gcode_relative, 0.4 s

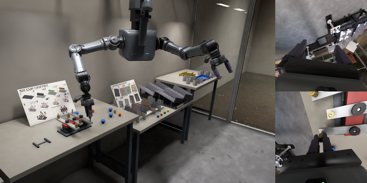R 405 -518 982, 20 11 -97, -84 -49 -23, 17. L 807 307 1357, 43 37 -83, -9 93 36, 94. Base. Camera 1877 -743 1658, -88 36 -31, 36 93 5

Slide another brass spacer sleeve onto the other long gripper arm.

T1 G91 G1 X3.0 Y2.1 Z-4.0 A-3.9 B6.8 C-0.3 S0.4
